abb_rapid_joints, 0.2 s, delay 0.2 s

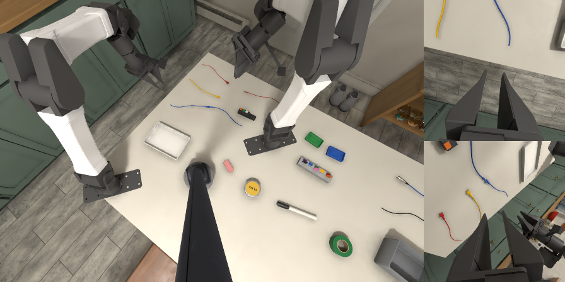R joints -6 3 105 83 46 -43, 282 -225 147, -6 71 -70, -52 58 63, 23. L joints 27 29 78 71 76 66, 372 54 91, -8 -22 -97, -63 76 -12, 23. Camera -106 -16 619, 35 -10 -93, -28 -96 0
T_ROB_R: MoveAbsJ [-6.1,2.6,104.6,83.4,45.6,-43.0], vmax, fine, tool0;
T_ROB_R: g_MoveTo 23.2;
T_ROB_L: MoveAbsJ [26.8,29.3,77.7,71.3,76.3,65.9], vmax, fine, tool0;
T_ROB_L: g_MoveTo 23.2;

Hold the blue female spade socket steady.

T_ROB_R: MoveAbsJ [-14.0,2.1,108.1,83.1,33.9,-59.4], vmax, fine, tool0;
T_ROB_L: MoveAbsJ [36.9,30.5,80.7,65.6,71.6,89.9], vmax, fine, tool0;
